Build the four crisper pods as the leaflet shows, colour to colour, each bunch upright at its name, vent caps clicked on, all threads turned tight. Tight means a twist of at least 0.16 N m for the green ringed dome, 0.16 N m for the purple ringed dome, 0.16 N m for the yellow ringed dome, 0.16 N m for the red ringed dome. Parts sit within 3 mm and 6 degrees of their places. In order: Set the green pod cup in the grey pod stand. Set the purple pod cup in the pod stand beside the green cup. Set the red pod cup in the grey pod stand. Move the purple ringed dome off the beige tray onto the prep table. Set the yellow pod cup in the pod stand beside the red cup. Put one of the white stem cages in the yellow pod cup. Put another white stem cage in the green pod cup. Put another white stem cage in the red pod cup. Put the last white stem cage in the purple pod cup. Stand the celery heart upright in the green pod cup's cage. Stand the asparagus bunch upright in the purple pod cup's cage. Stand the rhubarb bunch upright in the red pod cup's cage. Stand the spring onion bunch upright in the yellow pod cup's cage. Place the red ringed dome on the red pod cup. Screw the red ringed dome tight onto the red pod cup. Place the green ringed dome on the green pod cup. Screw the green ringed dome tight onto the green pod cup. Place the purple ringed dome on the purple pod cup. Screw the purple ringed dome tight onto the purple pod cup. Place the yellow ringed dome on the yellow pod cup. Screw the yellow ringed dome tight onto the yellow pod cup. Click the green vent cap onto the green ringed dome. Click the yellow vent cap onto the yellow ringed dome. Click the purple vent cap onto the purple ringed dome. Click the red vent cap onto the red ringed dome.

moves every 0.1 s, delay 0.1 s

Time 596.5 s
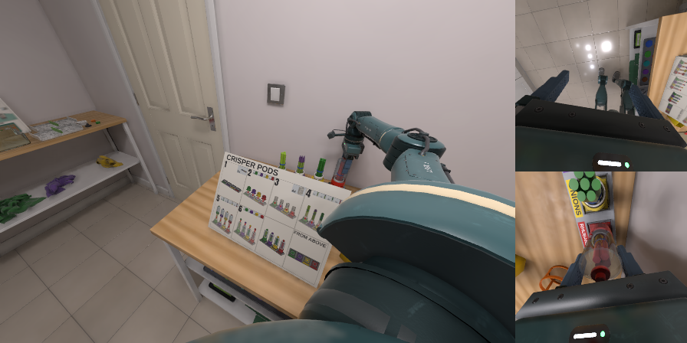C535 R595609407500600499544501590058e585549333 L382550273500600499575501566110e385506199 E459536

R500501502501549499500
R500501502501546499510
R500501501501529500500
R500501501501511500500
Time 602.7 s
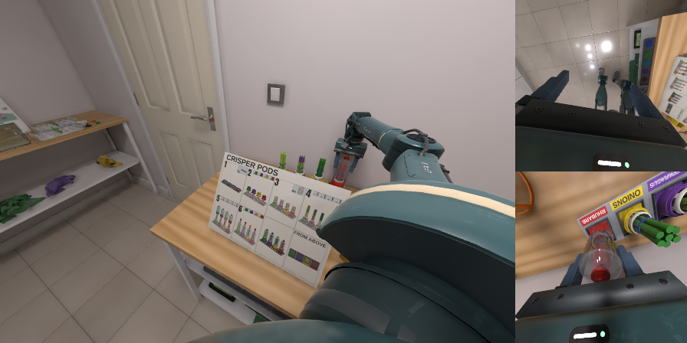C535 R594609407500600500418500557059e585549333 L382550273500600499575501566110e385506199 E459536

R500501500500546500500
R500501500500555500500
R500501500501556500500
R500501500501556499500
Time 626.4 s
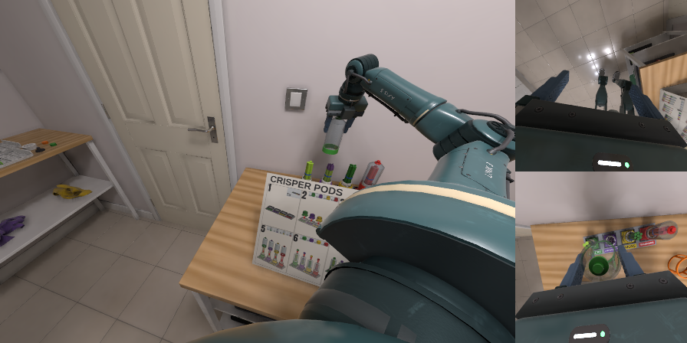C535 R567565406499594534600500502059e596540323 L382550273500600499575501566110e385506199 E459536

R469529516501477500500
R484528508501488500500
R495520503500495500500
R499510501
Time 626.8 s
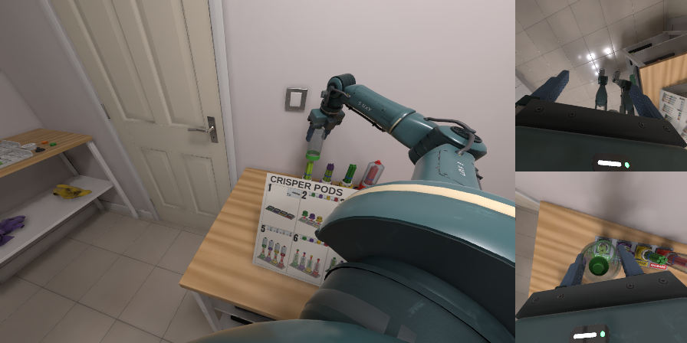C535 R558576411492594533597500525059e593543326 L382550273500600499575501566110e385506199 E459536

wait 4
R500500500
hold
hold
R497506498
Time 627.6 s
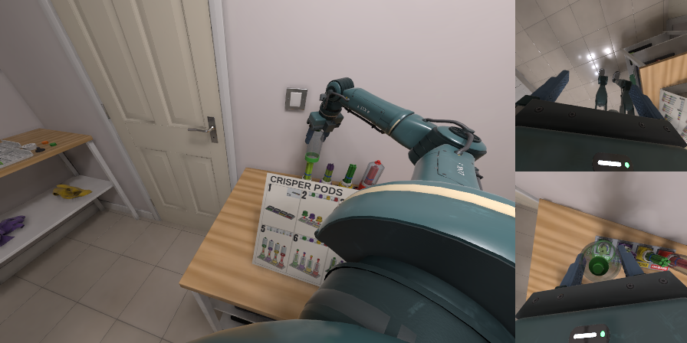C535 R558577411492594533597500525059e593543326 L382550273500600499575501566110e385506199 E459536

R495513496
R496523497
R498530499
R500533500
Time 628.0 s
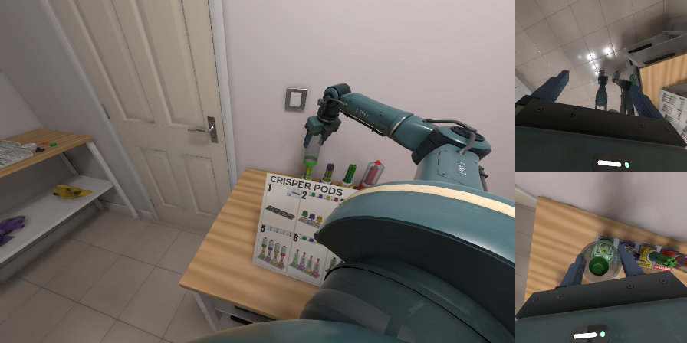C535 R556586410492594533597500524059e594542325 L382550273500600499575501566110e385506199 E459536

R500532499
R500528499
R500524500
R500515500
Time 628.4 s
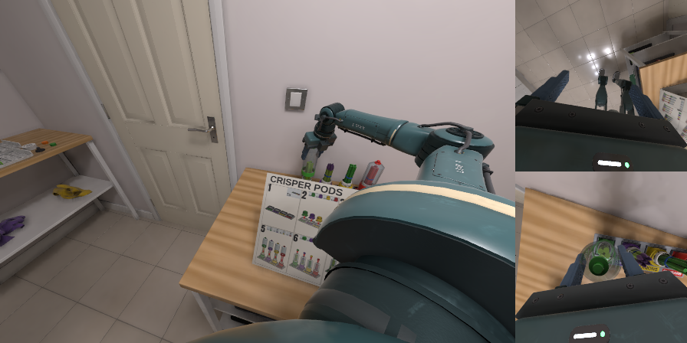C535 R556598410492594533597500524059e595543325 L382550273500600499575501566110e385506199 E459536

R500507500
hold
hold
hold
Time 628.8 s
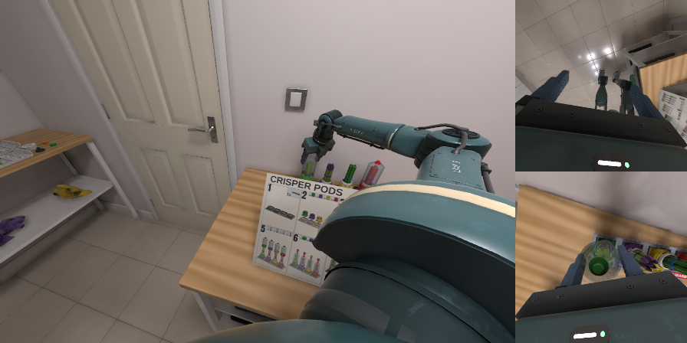C535 R556601410492594533597500524059e595543325 L382550273500600499575501566110e385506199 E459536

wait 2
R500505501
R500511501
R500514501
R501512501
R500510500
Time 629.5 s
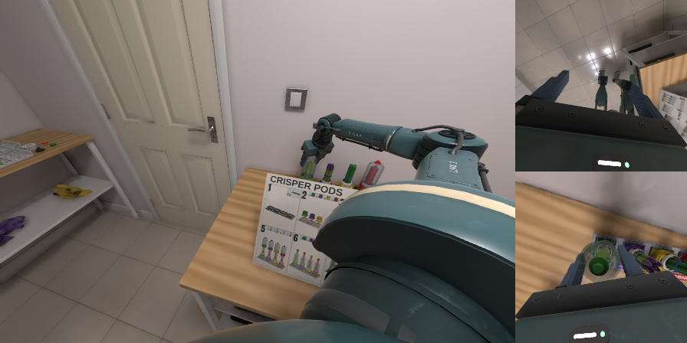C535 R557606410492594533597500525059e594544325 L382550273500600499575501566110e385506199 E459536

R500508500
hold
R500501500
hold
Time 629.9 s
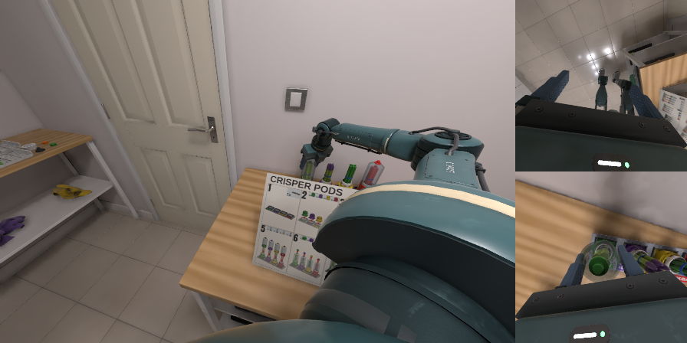C535 R557608410492594533597500524059e594544326 L382550273500600499575501566110e385506199 E459536

hold
R500501500500500500510
hold
hold
hold
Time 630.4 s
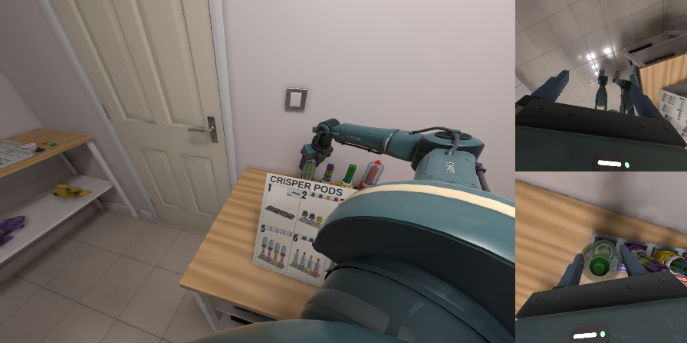C535 R557608410492594533597500524069e594544325 L382550273500600499575501566110e385506199 E459536

R499500500499496500500
R499500499498490500500
R499500499496481498500
R499500498494470496500
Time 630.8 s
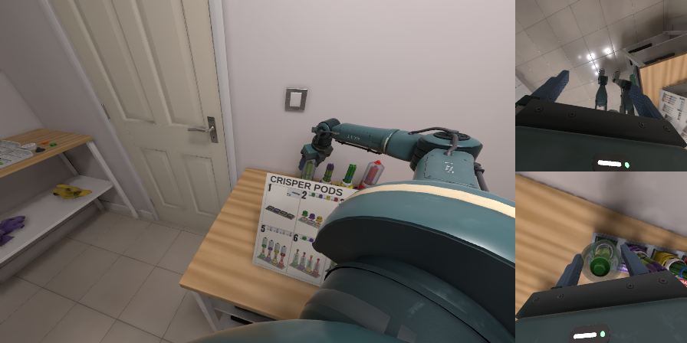C535 R556608410489595530594500534069e593545326 L382550273500600499575501566110e385506199 E459536

R498501498492461495500
R499501498492458494500
R500501498493457492500
R501501498495456491500e479506515
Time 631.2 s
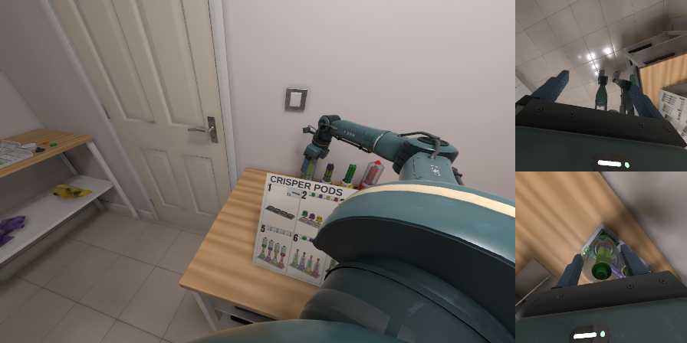C535 R556609409485598512560500580069e585552332 L382550273500600499575501566110e385506199 E459536

R502500499496457491500
R503499500498458490500
R502501499499464491500
R501501500500475494500
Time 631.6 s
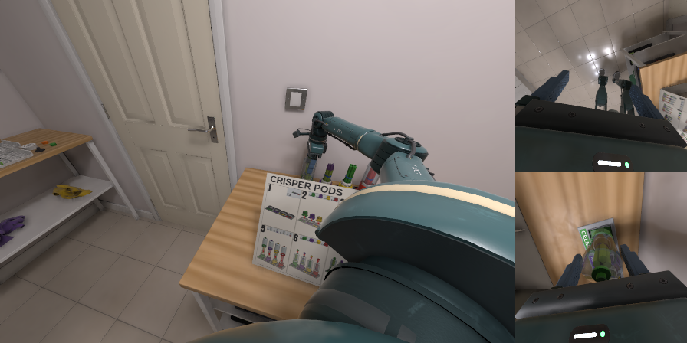C535 R557609408497600500496500600069e579553336 L382550273500600499575501566110e385506199 E459536

R500500501500486497486
R501500500500494499500
hold
hold
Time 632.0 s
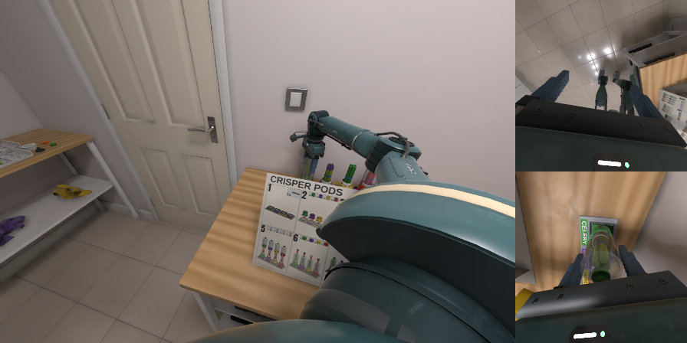C535 R557609409500600500483500599059e578553336 L382550273500600499575501566110e385506199 E459536

hold
R500500500500501499495
hold
hold
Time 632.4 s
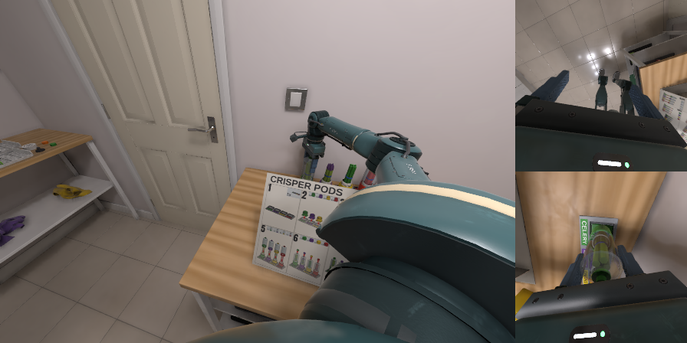C535 R557609409500600500484500599059e578553337 L382550273500600499575501566110e385506199 E459536

R501501500500500500500
hold
hold
R500501500500521499500
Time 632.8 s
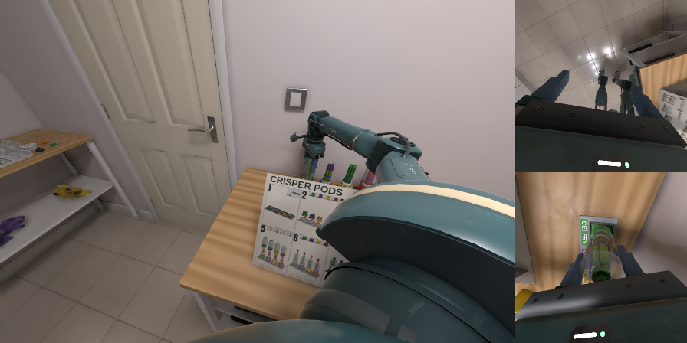C535 R557609409500600500487500599059e578553337 L382550273500600499575501566110e385506199 E459536

R500501500500542499500
R500501500500550500500
R501501500500551500500
R500501500500552499500
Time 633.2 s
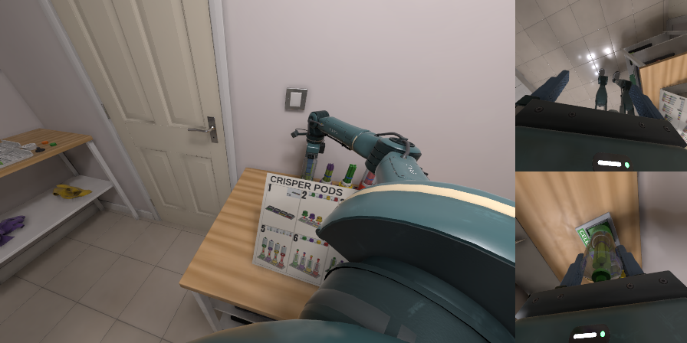C535 R557609409499600500558500582059e578553337 L382550273500600499575501566110e385506199 E459536

R500501500500552499500
R500501499500551499500
R500502499500551500500
R500502499500552500500
